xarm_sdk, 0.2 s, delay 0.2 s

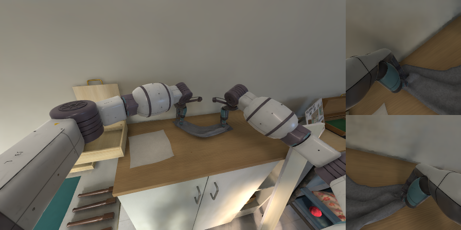R 670 -472 32, -18 6 -98, 84 -51 -19, 0, tips 17 42 151, 27 54 151, 8 56 79. L 756 -209 30, -18 5 -98, -98 8 19, 0, tips 21 -39 152, 26 -58 153, 9 -56 78. Camera 118 -18 538, 80 -17 -57, -21 -98 0
right.set_servo_cartesian([670.1, -471.5, 31.8, -169.3, 2.6, 59.2])
right.set_gripper_position(0)
right.move_thumb(16.7, 41.8, 151.1)
right.move_index(27.0, 53.7, 151.4)
right.move_middle(8.5, 55.8, 78.9)
left.set_servo_cartesian([755.7, -209.1, 29.8, 169.3, 2.1, -95.0])
left.set_gripper_position(0)
left.move_thumb(20.7, -38.9, 152.5)
left.move_index(26.0, -58.5, 153.2)
left.move_middle(8.8, -56.0, 78.4)

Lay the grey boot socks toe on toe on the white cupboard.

right.set_servo_cartesian([670.4, -471.7, 31.5, -169.3, 2.6, 59.2])
right.set_gripper_position(166)
right.move_thumb(22.3, 27.8, 153.6)
right.move_index(22.1, 91.4, 154.1)
right.move_middle(8.5, 55.4, 92.5)
left.set_servo_cartesian([755.8, -209.2, 29.5, 169.2, 2.1, -95.0])
left.set_gripper_position(164)
left.move_thumb(21.1, -27.7, 153.7)
left.move_index(21.2, -90.5, 154.4)
left.move_middle(8.8, -54.8, 92.0)
